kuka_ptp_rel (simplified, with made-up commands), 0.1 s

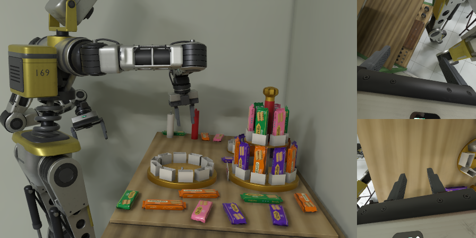R joints 96 47 -106 108 -99 76 2, 455 -201 974, 15 -5 -99, 86 -49 16, 46. L joints -25 7 1 134 48 -105 71, 211 113 859, -5 -62 -78, -82 47 -32, 110. Torso joints 469. Base. Camera -538 -1291 1292, 64 74 -20, 76 -65 4

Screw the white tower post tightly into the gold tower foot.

R: PTP_REL {A1 -0.40, A2 -4.28, A3 1.14, A4 -4.20, A5 2.02, A6 0.48, A7 -5.69}
